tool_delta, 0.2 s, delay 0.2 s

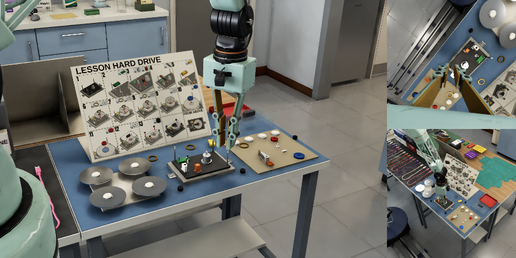R 95 561 1076, -1 100 0, -86 -1 52, 18. Base. Camera 665, 0 44 90, 100 0 0

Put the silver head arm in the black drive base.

R431442504500500430500 B500500500
